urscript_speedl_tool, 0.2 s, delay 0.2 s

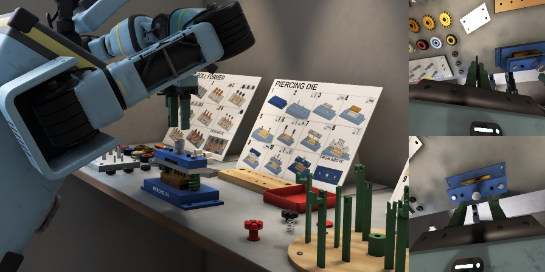R -61 201 1501, 1 100 0, 49 0 -87, 48. L -98 172 1723, 0 100 -1, 14 -1 -99, 4. Base. Camera 384, 0 15 99, 100 0 0

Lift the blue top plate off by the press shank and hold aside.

speedl(in_tool([0.000, -0.001, 0.053, 0.00, 0.00, -0.04]), a=5) # right
rq_move(143) # right
speedl(in_tool([0.000, 0.000, 0.000, 0.00, 0.00, 0.00]), a=5) # left
rq_move(255) # left
set_base([0.000, 0.000, 0.00])
